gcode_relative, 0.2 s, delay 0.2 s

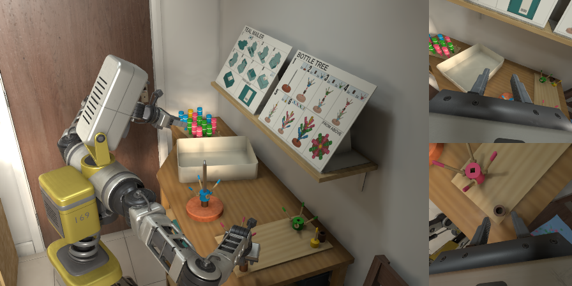R 346 -348 79, 40 26 -88, 56 -83 0, 46. L 462 142 377, 88 -12 -46, -13 -99 0, 46. Base. Camera -378 -1009 1047, 58 66 -47, 75 -66 1

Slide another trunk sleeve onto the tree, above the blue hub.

T1 G91 G1 X4.2 Y4.1 Z-11.1
